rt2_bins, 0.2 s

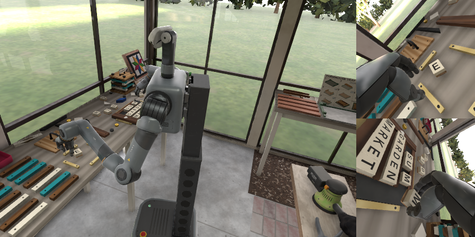R 341 -694 932, 25 -23 -94, 67 74 0, 35, tips 18 21 123, 26 72 124, 6 72 124, -14 43 57. L 551 120 935, 0 0 -100, -81 59 0, 45, tips 17 -16 124, 26 -77 125, 6 -78 125, -13 -40 67. Base. Camera -53 1026 1744, 3 -86 -51, -99 -8 8

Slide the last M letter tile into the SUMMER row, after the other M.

0 131 131 125 128 129 157 201 128 128 128 128 128 128 128 128 128 128 128 128 128 128 128 128 128 128 136 128 128 128 128 128 128 128 128 128 128 128 128 128 128 128
